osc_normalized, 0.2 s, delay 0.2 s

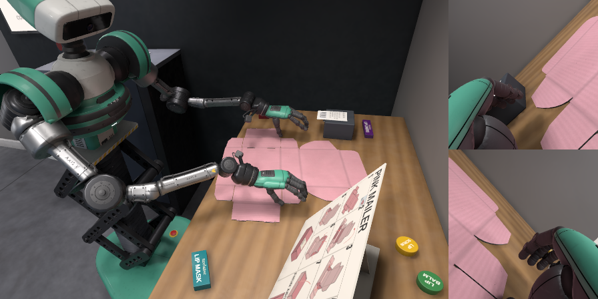R 696 -27 30, 49 1 -87, 84 27 47, 53, tips 15 15 124, 21 83 126, 4 83 125, -12 83 122, -28 86 110. L 650 344 39, 47 11 -87, -88 7 -47, 96, tips 12 8 124, 21 -104 125, 4 -106 125, -13 -107 122, -28 -104 102. Base. Camera 759 -653 649, -32 76 -57, 94 32 -9

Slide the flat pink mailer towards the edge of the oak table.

[-0.158, -0.068, 0.000, 0.000, 0.000, 0.000, -0.32, 0.002, -0.015, -0.001, 0.000, 0.000, 0.000, 0.000, 0.000, 0.000, 0.000, 0.000, 0.000, 0.000, 0.000, 0.000, -0.065, -0.054, -0.001, 0.000, 0.000, 0.000, -1.00, 0.000, 0.000, 0.000, 0.000, 0.000, 0.000, 0.000, 0.000, 0.000, 0.000, 0.000, 0.000, 0.000, 0.000, 0.000, 0.000, 0.000, 0.000]
